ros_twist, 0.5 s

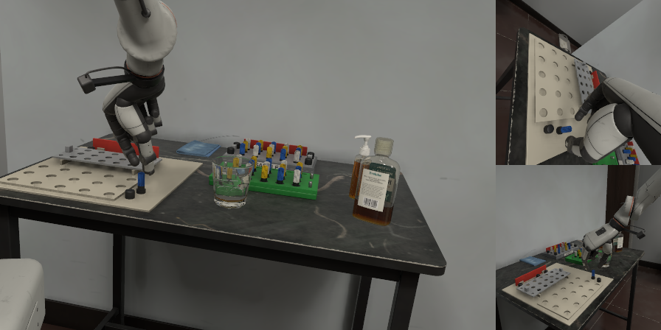R 596 -209 823, 13 -27 -95, 90 44 0, 21, tips 21 37 177, 22 96 178, 9 62 106, -14 57 94, -30 56 84. Base. Camera -288 -203 1078, 93 -24 -27, -22 -97 9

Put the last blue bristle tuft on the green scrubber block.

twist: {linear: {x: 0.002, y: -0.001, z: -0.012}, angular: {x: 0.00, y: 0.00, z: 0.00}}
gripper: {position: 0.014}
thumb: {thumb_x: 0.000, thumb_y: 0.011, thumb_z: 0.000}
index: {index_x: 0.001, index_y: -0.012, index_z: 0.000}
middle: {middle_x: 0.000, middle_y: 0.000, middle_z: 0.000}
ring: {ring_x: 0.000, ring_y: 0.000, ring_z: 0.000}
little: {little_x: 0.000, little_y: 0.000, little_z: 0.000}
cmd_vel: {linear: {x: 0.000, y: 0.000}, angular: {z: 0.000}}
